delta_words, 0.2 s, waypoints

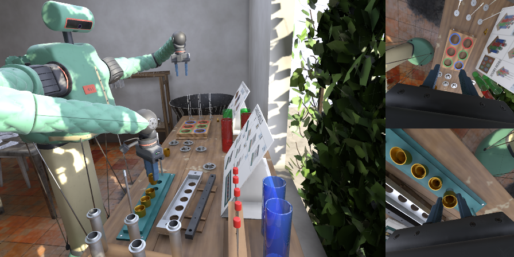R -182 429 751, 0 100 0, -69 0 72, 33. L -79 138 1473, 0 100 0, 99 0 -11, 46. Camera 510, -2 32 95, 100 7 0

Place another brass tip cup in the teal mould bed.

R down 9 close 10 L right 0
